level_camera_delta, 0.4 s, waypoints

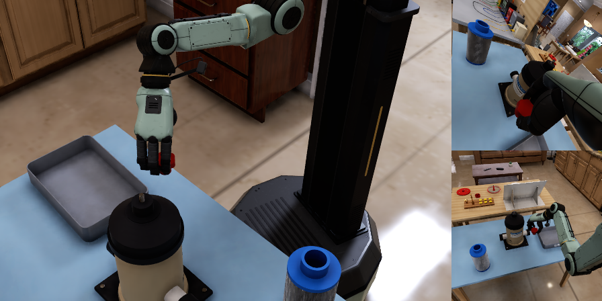R -129 908 969, 0 100 0, -6 0 -100, 40, tips 20 27 148, 27 86 150, 5 85 150, -16 80 146. Camera 1155, 1 67 74, 100 -1 0

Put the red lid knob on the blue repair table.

R509602547500550501485t503534489i499476493m501489497r500500500
